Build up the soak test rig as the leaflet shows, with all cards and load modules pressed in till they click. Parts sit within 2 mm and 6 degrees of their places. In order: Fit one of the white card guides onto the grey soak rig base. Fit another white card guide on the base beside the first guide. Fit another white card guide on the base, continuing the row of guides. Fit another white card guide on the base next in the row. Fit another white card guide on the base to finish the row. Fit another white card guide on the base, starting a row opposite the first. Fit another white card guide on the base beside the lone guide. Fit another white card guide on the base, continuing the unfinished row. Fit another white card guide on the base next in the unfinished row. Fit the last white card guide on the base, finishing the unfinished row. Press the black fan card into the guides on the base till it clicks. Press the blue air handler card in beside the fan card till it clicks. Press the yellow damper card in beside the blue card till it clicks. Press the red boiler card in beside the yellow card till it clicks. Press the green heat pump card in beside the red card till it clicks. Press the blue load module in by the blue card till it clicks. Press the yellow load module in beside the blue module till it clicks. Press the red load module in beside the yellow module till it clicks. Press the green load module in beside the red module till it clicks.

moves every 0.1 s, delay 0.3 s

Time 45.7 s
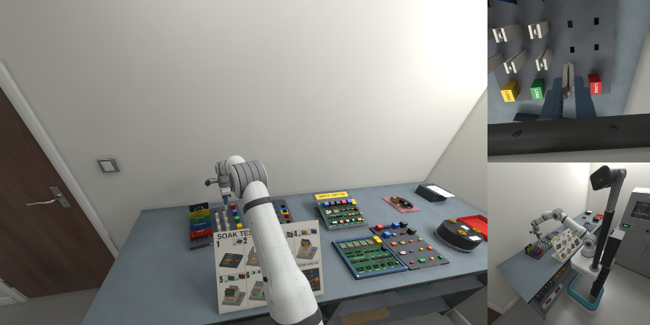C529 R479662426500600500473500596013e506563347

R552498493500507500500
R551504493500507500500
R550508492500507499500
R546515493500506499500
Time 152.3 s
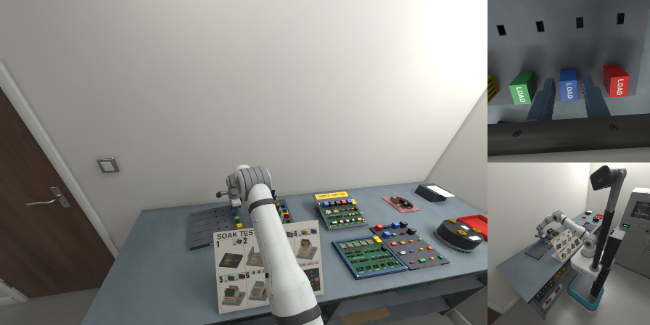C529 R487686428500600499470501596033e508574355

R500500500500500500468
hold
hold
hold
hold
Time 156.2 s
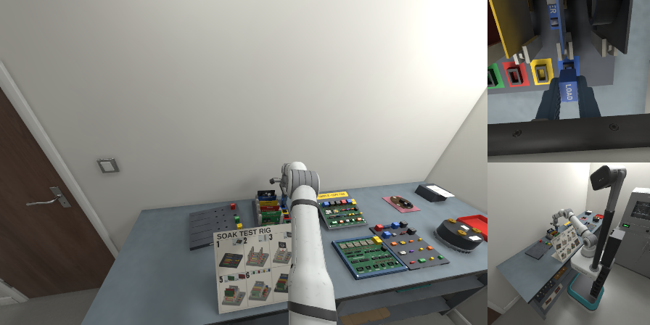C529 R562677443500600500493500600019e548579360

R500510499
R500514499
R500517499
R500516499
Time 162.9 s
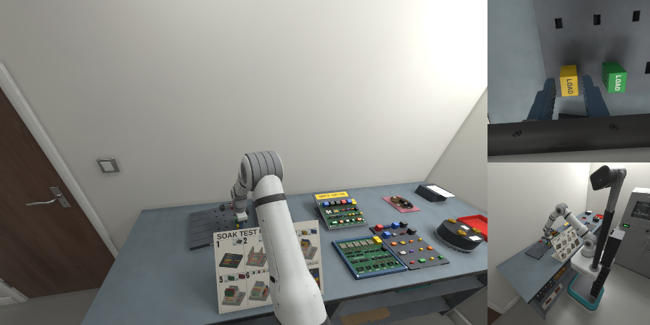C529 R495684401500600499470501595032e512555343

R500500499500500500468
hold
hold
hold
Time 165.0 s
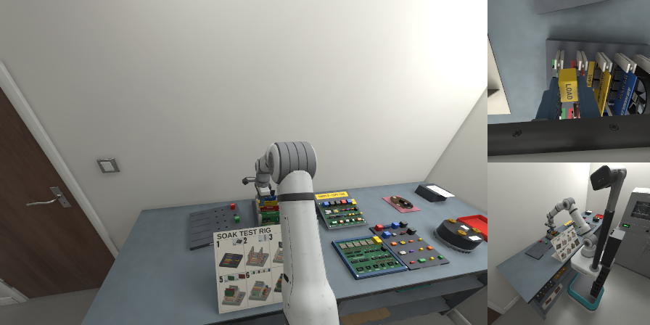C529 R525653415499600499480500598019e529545337

R549515521500505500500
R543528519500504500500
R533540515501503500500
R522544511501502499500
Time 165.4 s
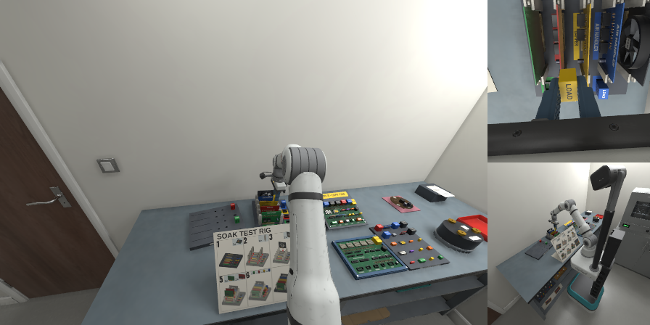C529 R547654426500600500488500599019e540552343

R511539505
R504528502
R501514500
hold
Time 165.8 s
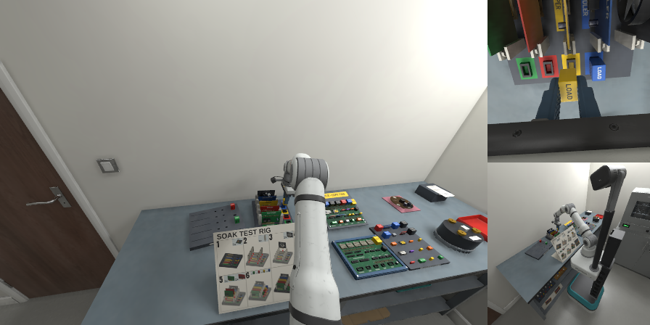C529 R562669432500600500493500600019e548565352

hold
hold
hold
hold
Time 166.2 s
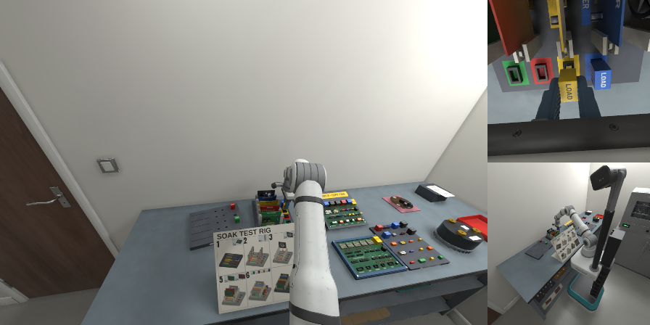C529 R563676433500600500493500600019e549569354

hold
R499499500
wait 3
R501503500
R501507500499500500500
R501510500
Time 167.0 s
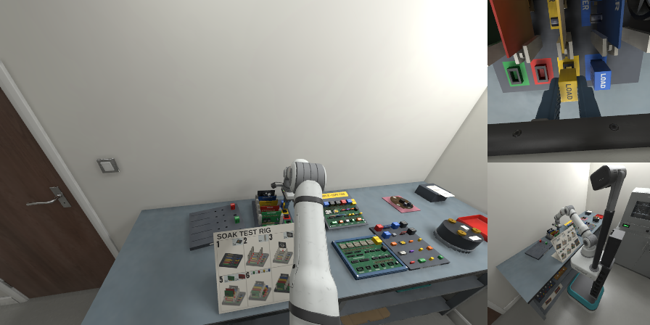C529 R563676433500600500493500600019e548569354

R500509500
R500508499
R500510499
R500513499
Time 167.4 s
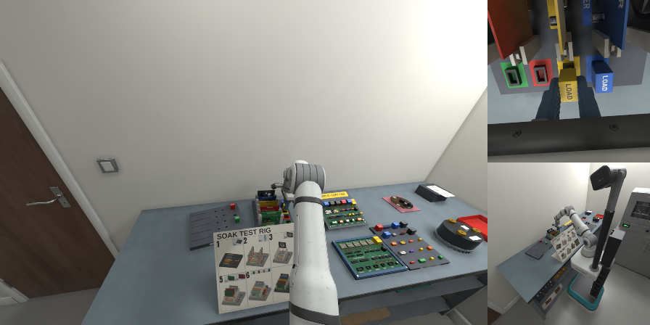C529 R563679433500600499493501600019e549571355

R500516499
R500518499
R500521499
R500521499
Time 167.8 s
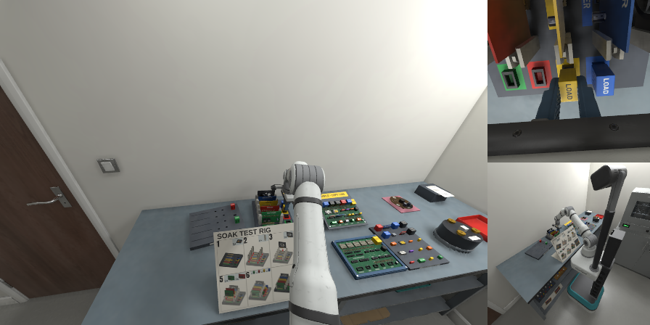C529 R563680434500600500493500600019e549572357

hold
hold
R500508499
R500500499
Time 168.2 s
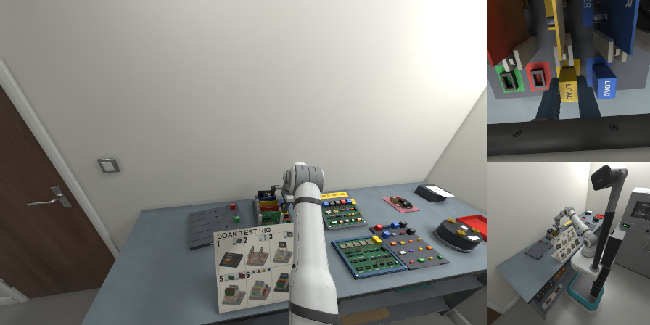C529 R563682434500600500493500600019e549573357

R500498499
hold
hold
R500499499
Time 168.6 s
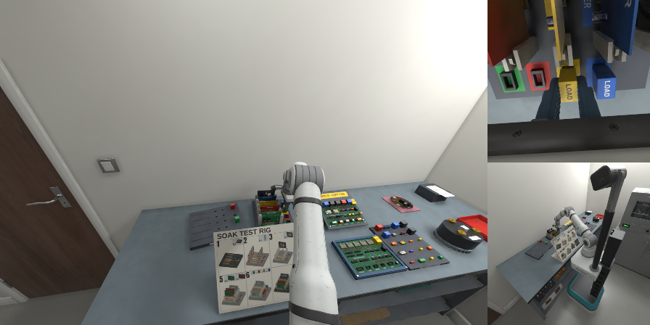C529 R563681433500600499493501600019e549572356

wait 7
R500499500500500500513
hold
hold
hold
R500500499
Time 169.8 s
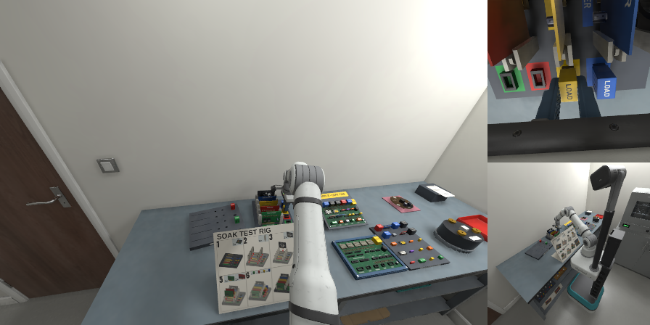C529 R563682433500600499493501600019e549573356

hold
R500497500
R500483500
R497468499
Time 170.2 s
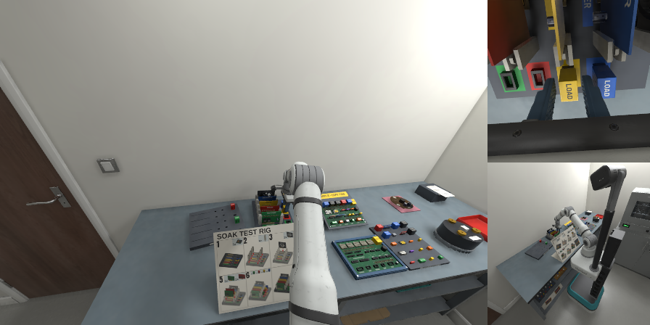C529 R563681433500600499493501600032e549572356

R489456500500499501500
R479454501
R466462504500498500500
R455473504500496500500
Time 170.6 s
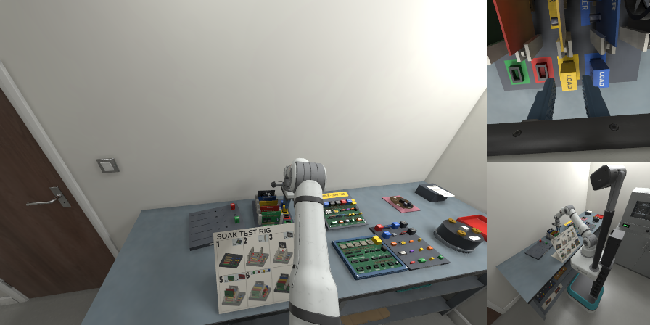C529 R562673433500600499493501600032e548569354

R447486505500495500500
R445495506500495500500
R444500506500495500500
R444500505500495500500
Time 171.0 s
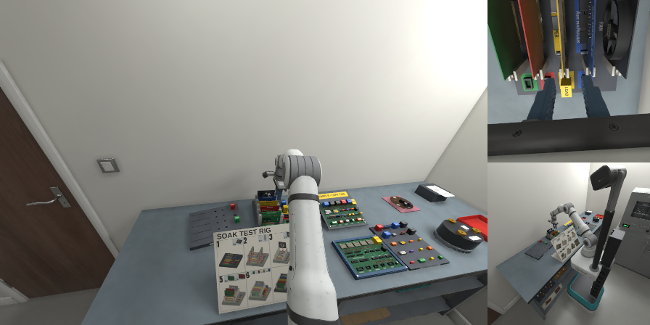C529 R547658434500600500489500599032e541561350

R444500505500495500500
R444501506500495501500
R444505506500495501500
R445510505500495500500
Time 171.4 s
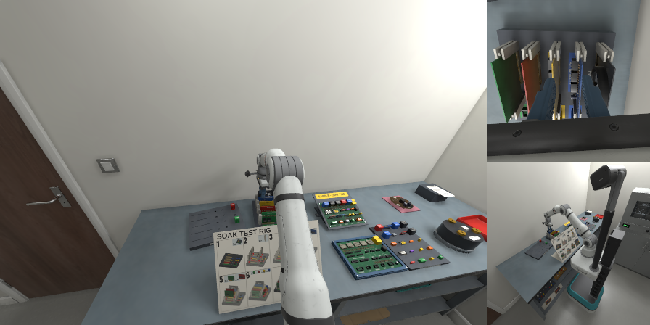C529 R523658436500600500482500598032e530562351

R447516505500495500500
R450522505501496501500
R457529505501497501500
R466533503500498500500
